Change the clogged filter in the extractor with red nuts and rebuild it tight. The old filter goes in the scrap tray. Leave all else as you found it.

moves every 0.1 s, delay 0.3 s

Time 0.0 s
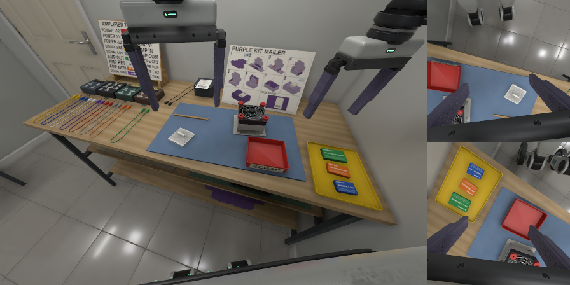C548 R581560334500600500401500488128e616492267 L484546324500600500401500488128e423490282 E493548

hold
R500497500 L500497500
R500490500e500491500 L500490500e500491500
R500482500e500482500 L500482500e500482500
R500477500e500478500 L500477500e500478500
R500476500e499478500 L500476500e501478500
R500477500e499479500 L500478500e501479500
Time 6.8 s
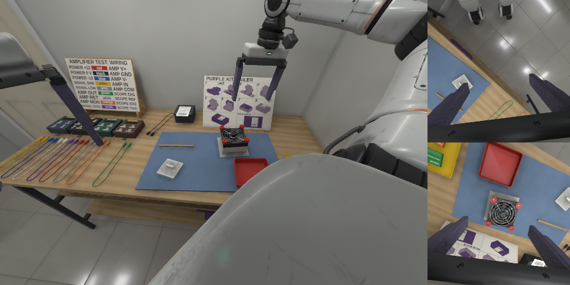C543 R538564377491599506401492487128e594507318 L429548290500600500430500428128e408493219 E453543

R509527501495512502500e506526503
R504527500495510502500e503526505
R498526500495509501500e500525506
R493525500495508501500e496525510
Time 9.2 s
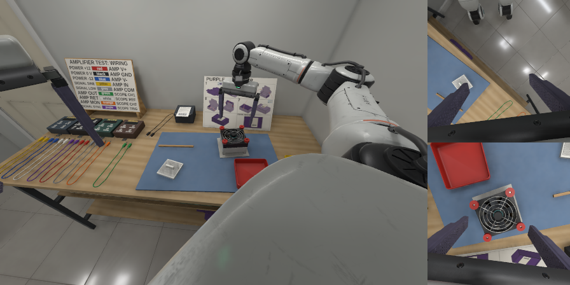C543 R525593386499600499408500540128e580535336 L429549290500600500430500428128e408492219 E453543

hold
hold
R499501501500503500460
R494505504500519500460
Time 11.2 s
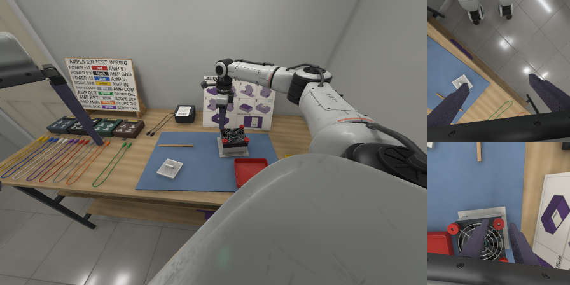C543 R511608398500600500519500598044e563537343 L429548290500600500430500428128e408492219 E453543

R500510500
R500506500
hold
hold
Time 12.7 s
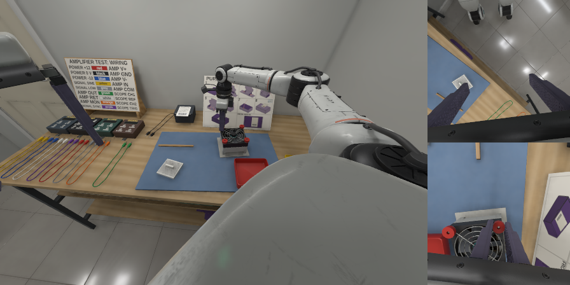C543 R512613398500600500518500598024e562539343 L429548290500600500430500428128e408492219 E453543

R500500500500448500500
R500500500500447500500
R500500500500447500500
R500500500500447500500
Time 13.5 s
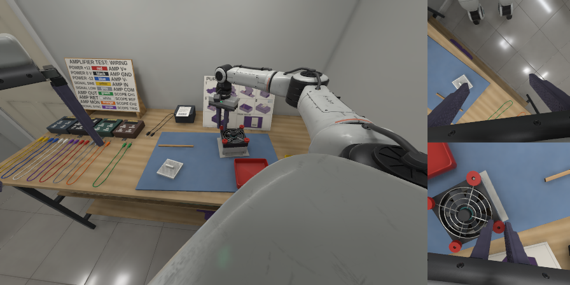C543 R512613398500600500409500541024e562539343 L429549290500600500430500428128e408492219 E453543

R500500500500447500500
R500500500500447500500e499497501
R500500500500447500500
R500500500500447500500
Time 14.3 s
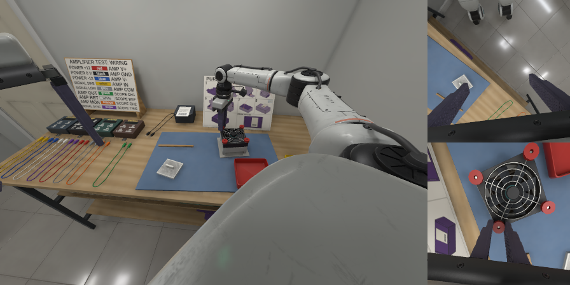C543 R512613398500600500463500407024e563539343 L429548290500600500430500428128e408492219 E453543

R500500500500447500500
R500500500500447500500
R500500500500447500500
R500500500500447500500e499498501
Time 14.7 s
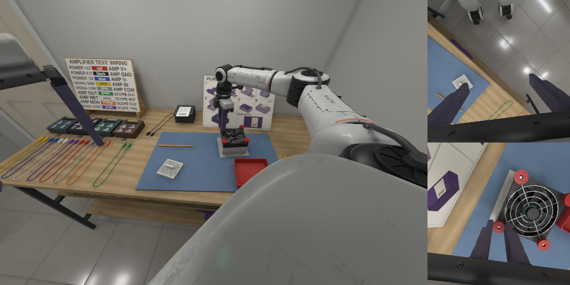C543 R512613398500600500540500409024e563539343 L429548290500600500430500428128e408492219 E453543

R500500500500447500500
R500500500500449500500
R500500500500458500500
R500500500500470500500
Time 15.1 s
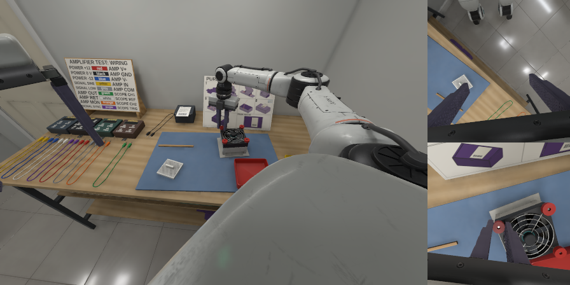C543 R512613398500600500594500466024e563539343 L429549290500600500430500428128e408492219 E453543

R500500500500484500500
hold
hold
R500500500500500500510
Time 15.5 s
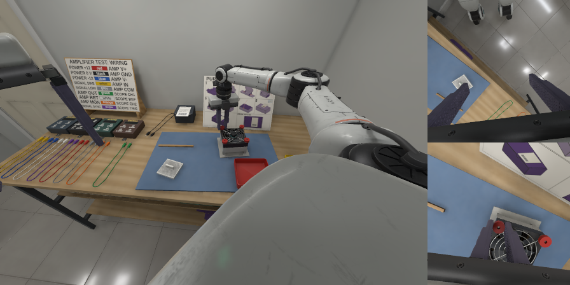C543 R512613398500600500595500531024e563540343 L429548290500600500430500428128e408492219 E453543

hold
hold
hold
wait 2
R500500500500503500500
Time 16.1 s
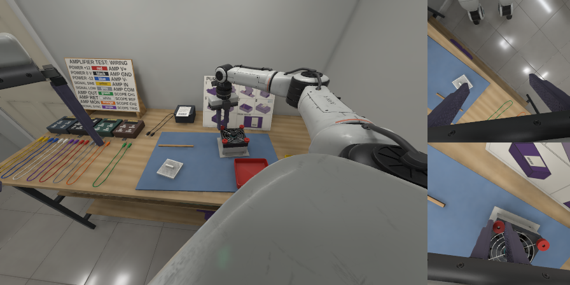C543 R512613398500600500595500532024e563540343 L429548290500600500430500428128e408492219 E453543

R500500500500515500500
R500500500500530500500e499497501
R500500500500542500500
R500499500500550500500
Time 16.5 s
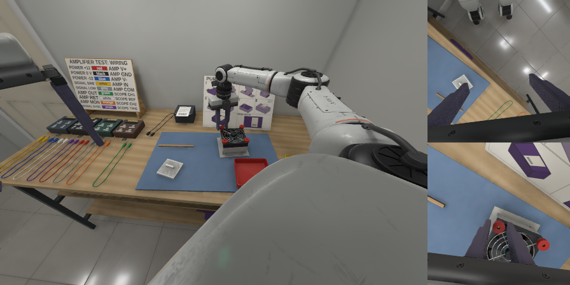C543 R512613398500600500595500531034e563540343 L429548290500600500430500428128e408492219 E453543

R500500500500554500500
R500500500500555500500
R500500500500555500500e501497500
R500500500500555500500
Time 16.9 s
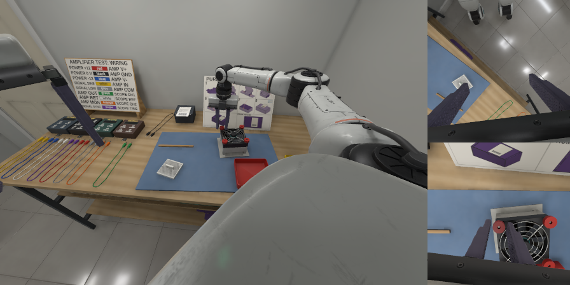C543 R512613398500600500593500462034e563540343 L429549290500600500430500428128e408492219 E453543

R500500500500555500500
R500500500499555500500
R500500500500555500500
R500500500500554500500e499498501
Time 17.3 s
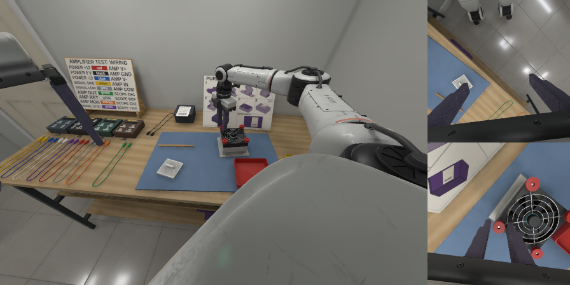C543 R511612398500600500543500410034e563538343 L429548290500600500430500428128e408492219 E453543

R500500500500554500500
R500500500500555500500
R500501499499555500500
R500500500499555500500e498498501
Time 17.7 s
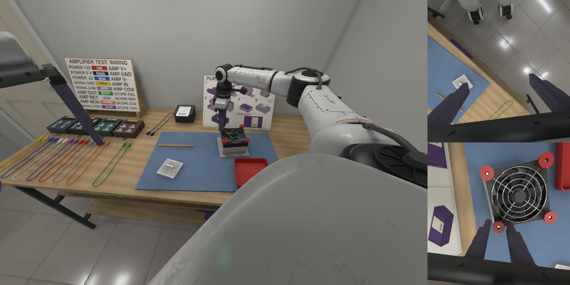C543 R512612398500600500463500407034e563539343 L429548290500600500430500428128e408492219 E453543

R500500500500555500500
R500499500500555500500
R500500500500554500500
R500500500500554500500
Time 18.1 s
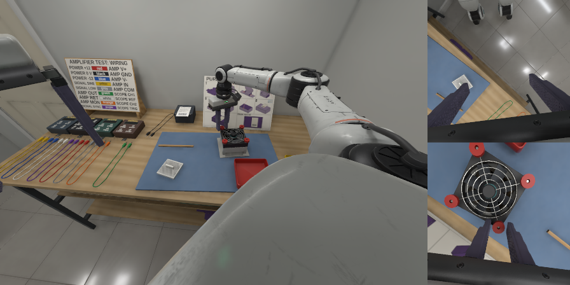C543 R512613398500600500406500466034e562539343 L429549290500600500430500428128e408492219 E453543

R500500500500555500500e501496500
R500500500500555500500
R499500500500555500500
R500501500500553500500
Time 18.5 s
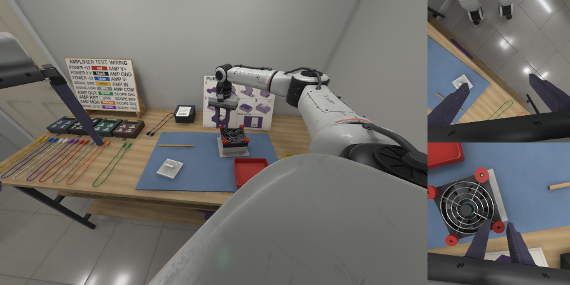C543 R511613398500600500411500546034e562539343 L429548290500600500430500428128e408492219 E453543

R500500500500546500500
R500499500500537500500
R500500500500522500500
hold
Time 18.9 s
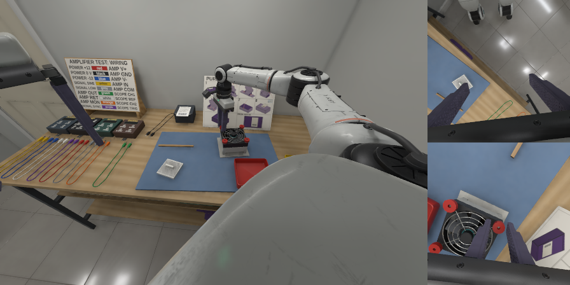C543 R511613398500600500474500597034e562539343 L429548290500600500430500428128e408492219 E453543

hold
R500500500500499500466
hold
hold
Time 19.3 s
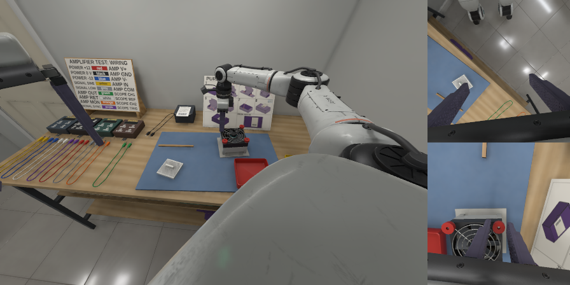C543 R511613398500600500510500600034e562539343 L429548290500600500430500428128e408492219 E453543

hold
hold
hold
R500500500500498500500
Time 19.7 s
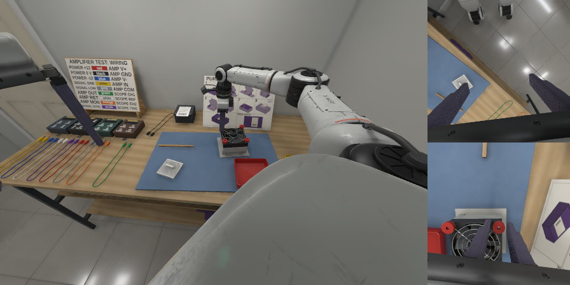C543 R511613398500600500509500600028e562539343 L429548290500600500430500428128e408492219 E453543

R500500500500485500500
R500500500500470500500e500498500
R500500500500458500500
R500500500500450500500
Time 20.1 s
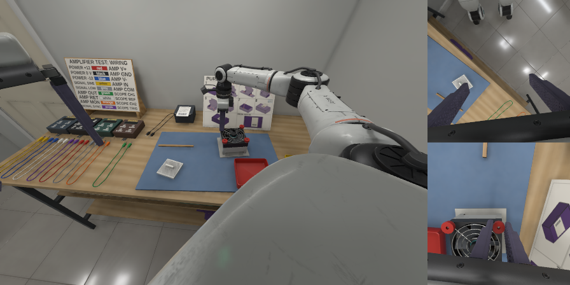C543 R511613398500600500508500600025e562539343 L429548290500600500430500428128e408492219 E453543

R500500500500446500500
R500500500500445500500e502498499
R500500500500445500500
R500500500500445500500
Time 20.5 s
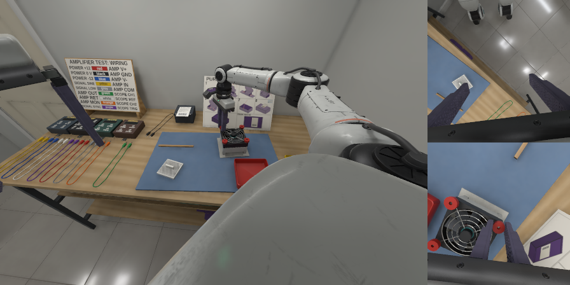C543 R511613398500600500450500587025e562539343 L429549290500600500430500428128e408492219 E453543

R500500500500445500500
R500500500500445500500e501497500
R500500500500445500500
R500500500500445500500
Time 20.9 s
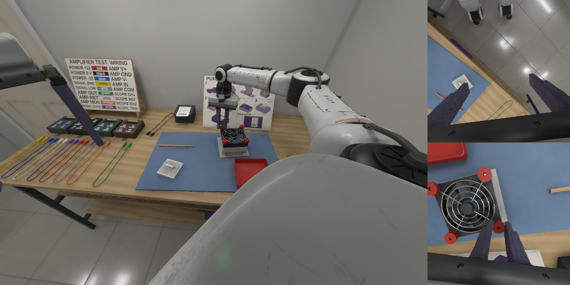C543 R512613397500600500402500521025e563539343 L429548290500600500430500428128e408492219 E453543

R499500500500446500500
R499500500500446500500
R499500500500445500500
R499500500500445500500e500498500
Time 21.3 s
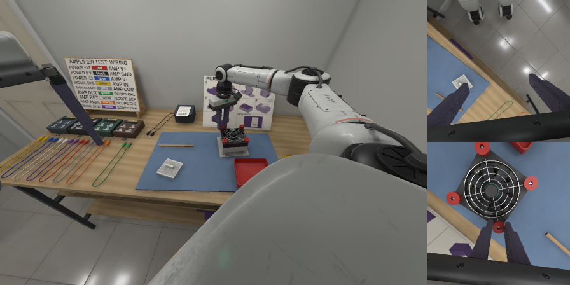C543 R512612397500600500419500442025e563538343 L429548290500600500430500428128e408492219 E453543

R499500500500445500500
R499500500500445500500
R499500500500445500500
R499500500500445500500e500498500
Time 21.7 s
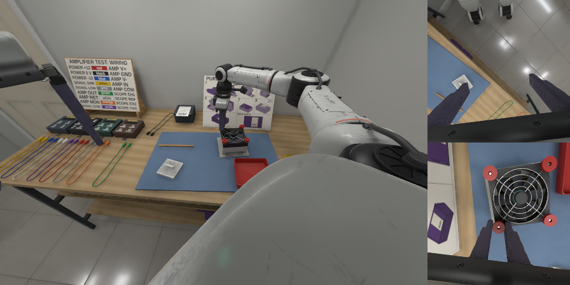C543 R512612398500600500488500401025e563539343 L429548290500600500430500428128e408492219 E453543

R499500499500445500500
R499500499500445500500
R499500499500445500500
R500500499500447500500
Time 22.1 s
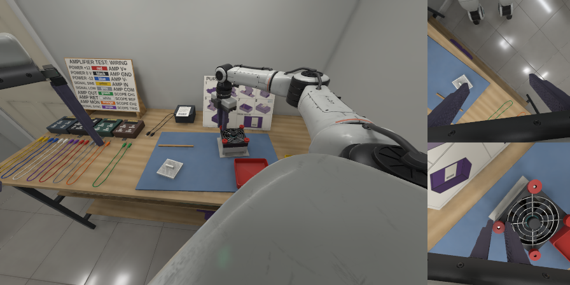C543 R512612398500600500573500432025e563539343 L429548290500600500430500428128e408492219 E453543

R500500499500453500500e501498500
R500500499500463500510
R500500499500479500500
R500500499500493500500
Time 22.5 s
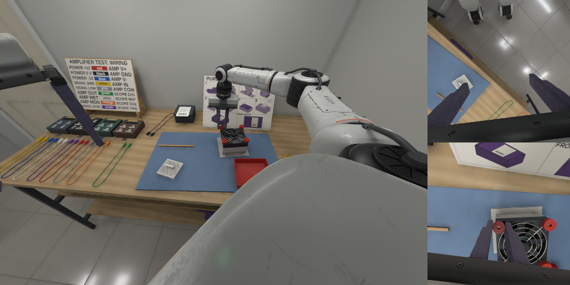C543 R512613398500600500600500497025e563540343 L429548290500600500430500428128e408492219 E453543

hold
R500500499500500500500
hold
hold
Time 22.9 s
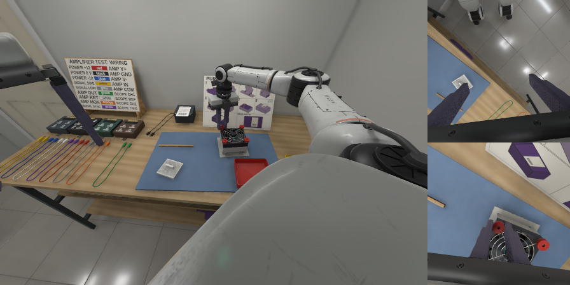C543 R511612398500600500595500532025e563539343 L429548290500600500430500428128e408492219 E453543

hold
hold
hold
hold
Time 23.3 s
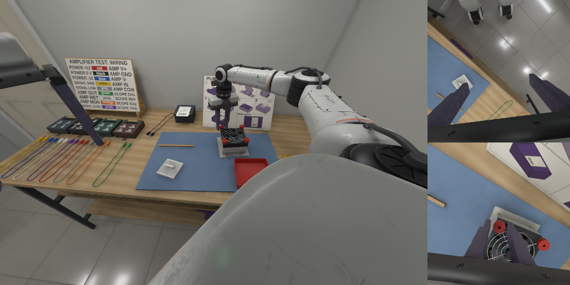C543 R511612397500600500595500532035e563539343 L429548290500600500430500428128e408492219 E453543

hold
R501500501
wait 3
R500500500500515500500
R500500500500531500500
R500500500500543500500
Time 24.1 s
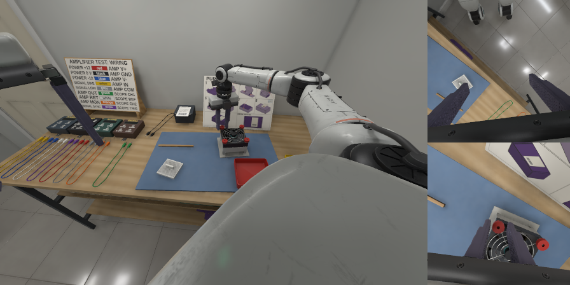C543 R512612398500600500595500532035e563539343 L429548290500600500430500428128e408492219 E453543

R500500499500551500500e499499501
R500500499499554500500
R500500500500555500500
R500500500500555500500
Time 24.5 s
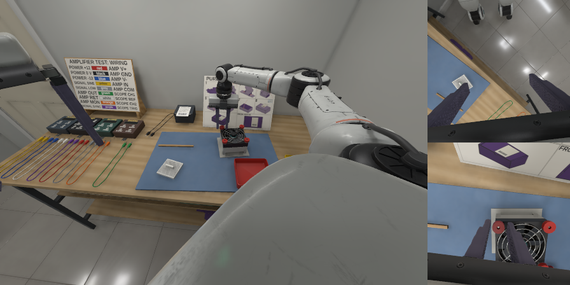C543 R512612398500600500596500472035e563539343 L429548290500600500430500428128e408492219 E453543

R500500500500555500500e501496500
R500500500500555500500
R500499500500554500500
R500500500499554500500
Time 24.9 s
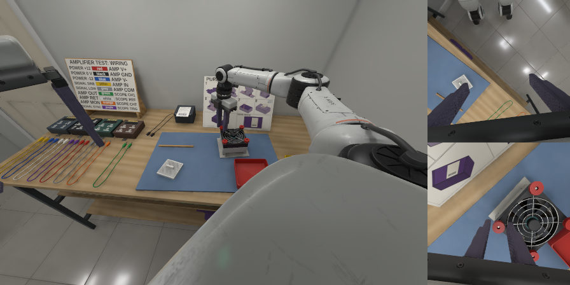C543 R512613397500600500543500410035e563539343 L429549290500600500430500428128e408493219 E453543

R500500500500555500500
R500500500500555500500
R500500500500555500500e499498501
R500501500500555500500
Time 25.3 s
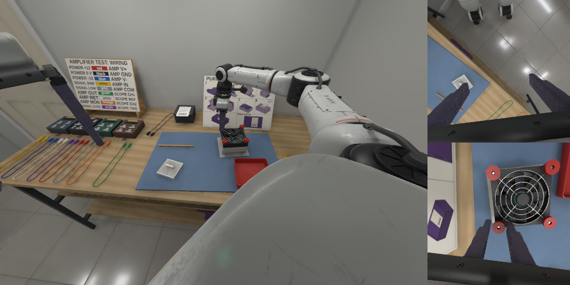C543 R512612398500600500463500407035e563539343 L429548290500600500430500428128e408492219 E453543

R500500500500555500500
R500500500500554500500
R500500500500554500500e500498500
R500500500500555501500
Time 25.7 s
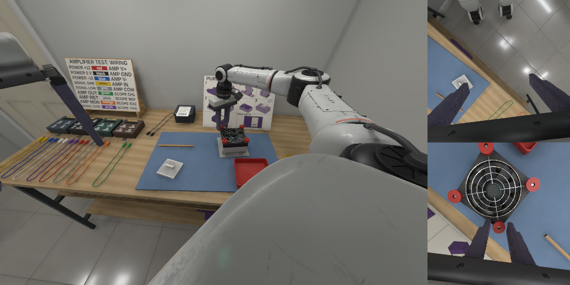C543 R512612398500600500410500456035e563539343 L429548290500600500430500428128e408492219 E453543

R500500500500555501500
R500500500499555500500
R500500500499555500500e498498501
R500500500500555500500
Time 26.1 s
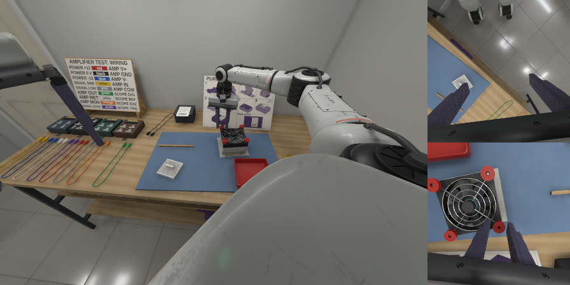C543 R512612398500600500407500537035e563539343 L429548290500600500430500428128e408492219 E453543

R500500500500553500500
R500500500500546500500
R500500500500537500500
R500500500500521500500
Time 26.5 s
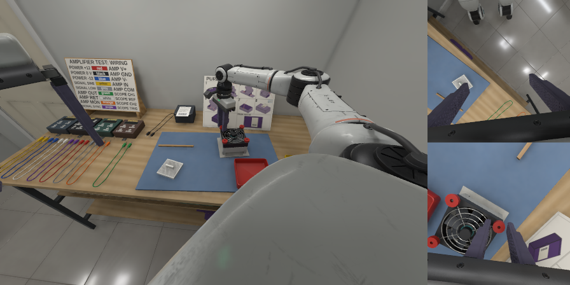C543 R512613398500600500465500594035e563539343 L429548290500600500430500428128e408492219 E453543

R500500500500507500500
hold
R500500500500500500465
hold
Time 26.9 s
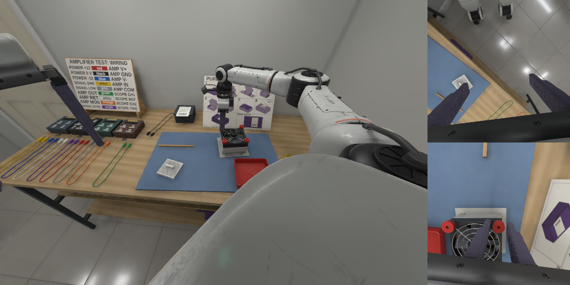C543 R512612398500600500509500600035e563539343 L429548290500600500430500428128e408492219 E453543

hold
hold
hold
hold
R500500500500497500500
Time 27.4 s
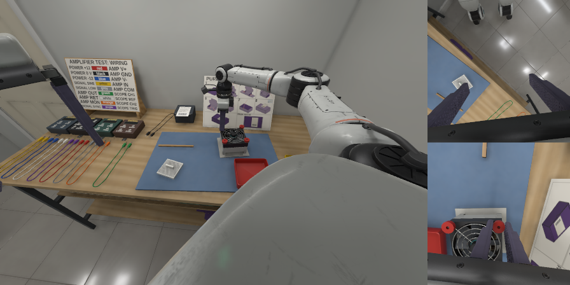C543 R512613398500600500509500600024e563539343 L429548290500600500430500428128e408492219 E453543

R500500500500485500500
R500500500500470500500e499497501
R500500500500457500500
R500500500500449500500
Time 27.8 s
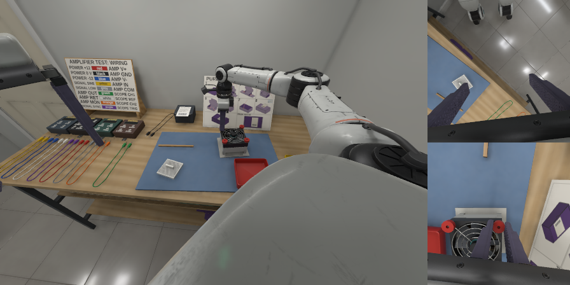C543 R512613398500600500505500600024e563539343 L429548290500600500430500428128e408492219 E453543

R500500500500446500500
R500500500500446500500
R500500500500445500500e500498500
R500500500500445500500
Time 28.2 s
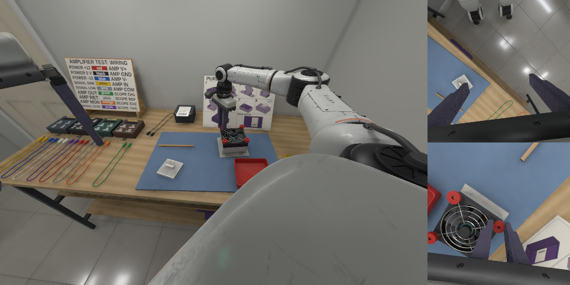C543 R512612398500600500441500581024e562539343 L429548290500600500430500428128e408492219 E453543

R500500500500445500500
R500500499500445501500
R501500499500445501500e503497500
R501500500500445500500
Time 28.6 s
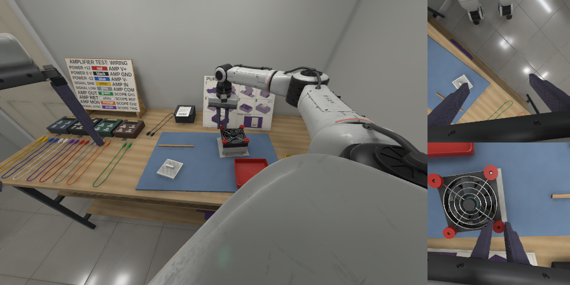C543 R512613398500600500400500500024e562539343 L429549290500600500430500428128e408492219 E453543

R501500500500446500500
R501500500500446500500
R501500500500445500500
R501500500500445500500
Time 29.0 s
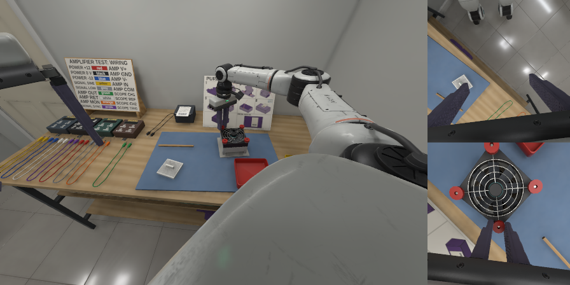C543 R512612398500600500425500433023e563538343 L429548290500600500430500428128e408492219 E453543

R501500500500445499500e499499500
R501500500501445500500
R501500500500445500500
R501500500500446500500e500499500
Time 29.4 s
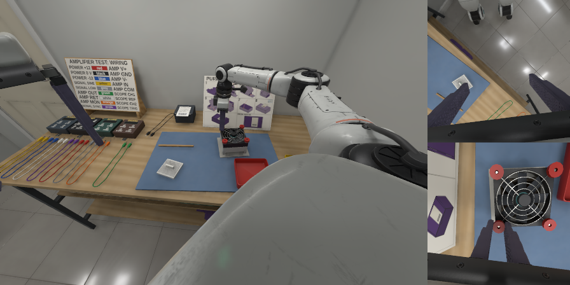C543 R512612398500600500499500400023e563539343 L429548290500600500430500428128e408492219 E453543

R501500500501446500500
R501500500501445500500
R501500500500445500500
R501500500500446500500e499498501
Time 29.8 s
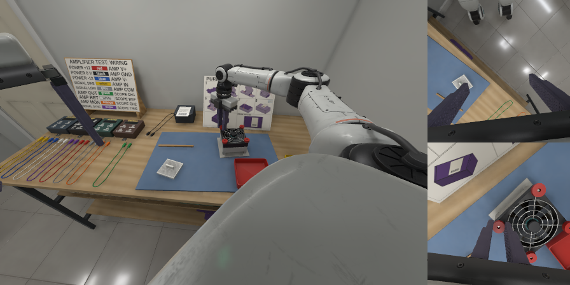C543 R512612398500600500573500432023e563539343 L429548290500600500430500428128e408492219 E453543

R501500500500453500500
R501500500500463500511
R500500500500479500500
R500500500500493500500
